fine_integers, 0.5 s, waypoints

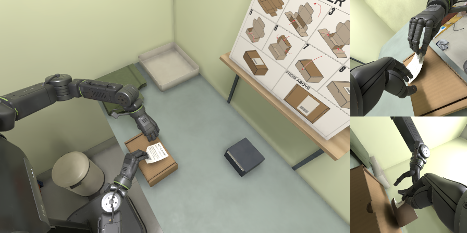R 418 5 928, 78 22 -59, 38 58 72, 0, tips 11 39 103, 18 38 104, 3 41 106, -11 42 101, -24 40 92. L 480 63 926, 0 -2 -100, -13 99 -2, 17, tips 13 -25 104, 18 -54 105, 3 -54 105, -11 -55 103, -23 -56 92. Base. Camera 376 -316 1650, 30 46 -84, 82 -57 -2
41849,465,92849,9253,21135,7422,0,1080,3874,10289,1773,3788,10403,289,4134,10561,-1051,4247,10085,-2356,3994,9195,48042,6289,92612,1967,-31320,305,1723,1271,-2459,10421,1767,-5446,10514,336,-5439,10510,-1067,-5538,10259,-2332,-5629,9190,0,0,0

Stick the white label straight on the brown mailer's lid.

41292,367,91049,9255,21144,7434,0,2255,5444,9533,1578,2638,9793,474,2825,9710,-1052,4263,10093,-2347,3991,9196,48108,-593,91612,1618,-31384,374,1677,1262,-2532,10448,1764,-5452,10513,335,-5433,10512,-1069,-5532,10261,-2339,-5621,9192,5,-5,-1
